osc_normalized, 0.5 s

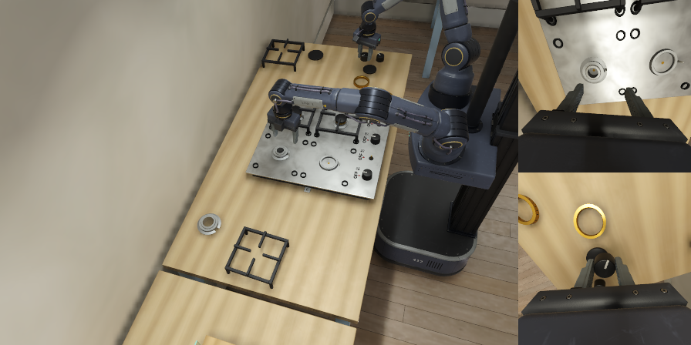R 438 -305 916, 1 0 -100, 96 -28 1, 36. L 611 300 986, 1 0 -100, -99 17 -1, 74. Base. Camera 201 1274 2180, 30 -53 -80, -93 -35 -12

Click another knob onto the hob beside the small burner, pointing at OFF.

[-0.279, 0.707, 0.047, 0.002, 0.008, -0.446, 0.64, -0.449, 0.128, 0.193, -0.005, 0.005, 0.562, -0.35, 0.000, 0.000, 0.000]
